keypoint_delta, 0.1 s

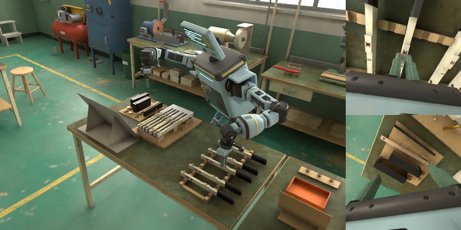R -180 809 1863, 0 100 -1, 10 0 -99, 110. L 295 983 1158, 0 100 0, -64 0 -77, 12. Base. Camera 1032, 1 50 86, 100 -1 0

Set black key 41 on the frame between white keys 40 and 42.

R500500500500500500500500500 L500498500508500509492500491
